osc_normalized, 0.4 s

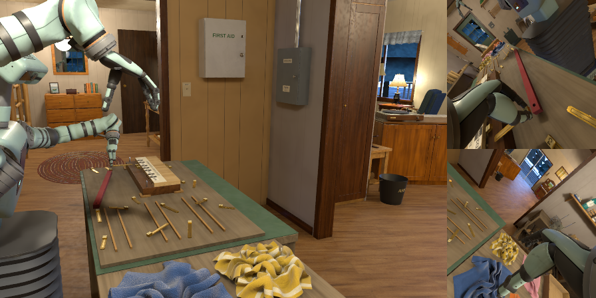R 379 -411 421, 0 0 -100, 100 0 0, 81, tips 13 -10 103, 18 89 104, 3 90 105. L 422 486 60, -6 0 -100, 0 100 0, 1, tips 12 -29 105, 14 -49 105, 5 -38 52. Base. Camera 258 -1178 506, 39 89 -23, 92 -40 1

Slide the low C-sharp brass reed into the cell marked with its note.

[0.000, 0.000, 0.000, 0.000, 0.000, 0.000, -1.00, 0.000, 0.000, 0.000, 0.000, 0.000, 0.000, 0.000, 0.000, 0.000, 0.072, 0.009, -0.001, 0.000, 0.004, 0.060, 1.00, 0.000, 0.000, 0.000, 0.000, 0.000, 0.000, 0.000, 0.000, 0.000, 0.000, 0.000, 0.000]
